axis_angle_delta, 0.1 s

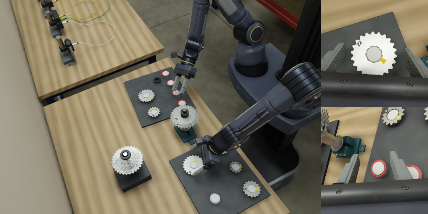R 446 -184 95, 65 47 -60, 22 -87 -44, 52. L 558 161 57, 53 -23 -81, -40 -92 0, 101. Base. Camera 844 631 1123, -21 -58 -78, -90 44 -8

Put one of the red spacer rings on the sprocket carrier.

right position: -0.3 -1.1 -0.6; rotation: -0.99 0.17 -0.02 9.1
left position: 0.0 0.0 0.0
base: 0.0 0.0 0.0
